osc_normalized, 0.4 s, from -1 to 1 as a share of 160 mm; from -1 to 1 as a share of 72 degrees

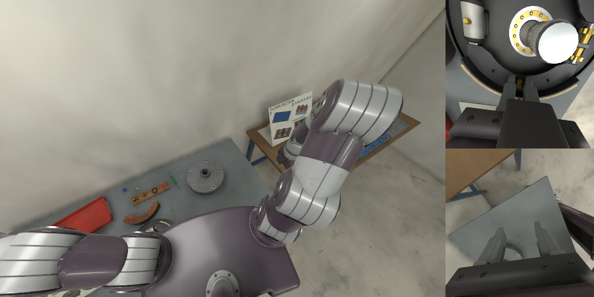R 261 -359 311, 0 0 -100, -100 8 0, 54. L 105 368 85, 0 0 -100, -97 -26 0, 19. Base. Camera 12 -17 913, 57 -15 -81, -25 -97 0

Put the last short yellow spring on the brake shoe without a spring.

[0.002, 0.003, 0.000, 0.000, 0.000, 0.000, -0.15, 0.002, 0.001, 0.152, 0.000, 0.000, 0.000, 0.60, 0.000, 0.000, 0.000]
